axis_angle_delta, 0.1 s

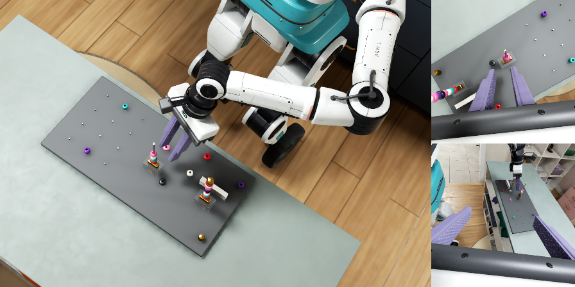R 365 -299 387, 21 80 -57, 98 -18 10, 128. L 572 125 115, 34 -7 -94, -22 -98 0, 30. Camera 961 460 1344, -35 -20 -91, -69 72 11

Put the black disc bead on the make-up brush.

right position: 0.0 0.0 0.0
left position: 0.2 0.8 -0.7; rotation: 0.09 0.36 -0.93 9.3
